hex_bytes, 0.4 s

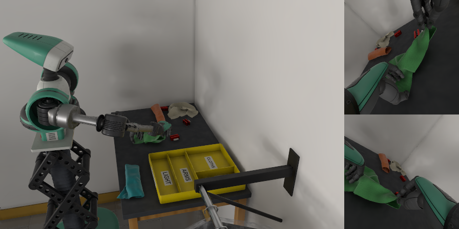R -77 985 1620, 11 92 38, 29 -40 87, 0, tips 15 42 125, 22 54 126, 4 52 126, -13 47 122, -27 49 110. L -238 1052 1677, 3 100 4, -68 5 -73, 37, tips 15 -21 124, 21 -73 126, 4 -73 125, -12 -74 122, -27 -76 109. Base. Camera 1069, -1 47 88, 100 3 0

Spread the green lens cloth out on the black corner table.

800800800800800800FFF8008008008008008008008008008008008008008008008027FE8248008008009F280080080080080C7F3800800800800800800800800800800800800
